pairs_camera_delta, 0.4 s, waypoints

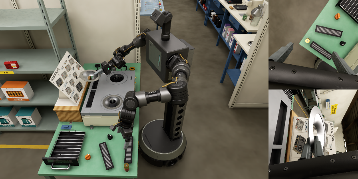R -310 -124 1585, -78 55 -29, -15 -62 -77, 8. L -71 289 1133, -19 80 57, -36 -60 71, 110. Base. Camera 2120, -4 -76 -65

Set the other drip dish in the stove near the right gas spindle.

R: position x=+2 y=-3 z=+1 rotation rx=-0.1 ry=-0.1 rz=+0.1 grip=-8 | L: position x=+3 y=-3 z=+0 rotation rx=-0.2 ry=-0.1 rz=+0.1 | base forward=+40 left=-3 turn_left=-8.6
